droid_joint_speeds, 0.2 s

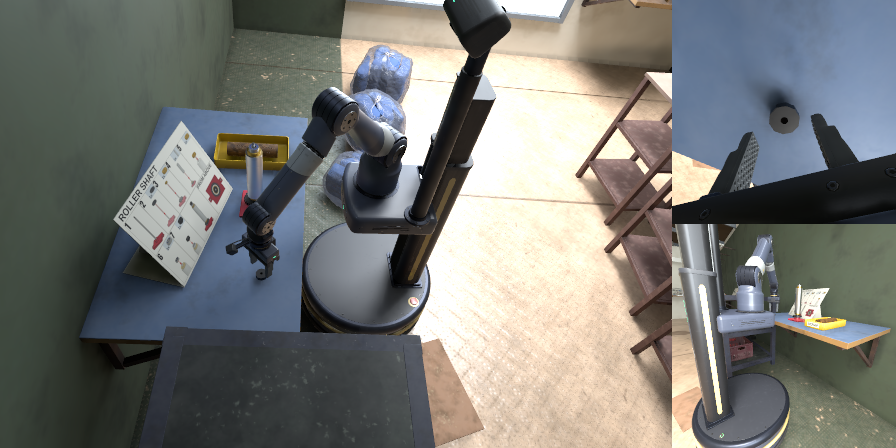R joints -41 52 77 0 52 -2, 446 337 778, -1 0 -100, 68 -73 0, 56. Torso joints 428. Base. Camera 402 1119 1938, -13 -63 -77, -99 7 11

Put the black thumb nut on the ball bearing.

[0.00, 0.09, -0.02, 0.00, -0.07, 0.00, 0.49, 0.000, 0.000, 0.000, 0.00]
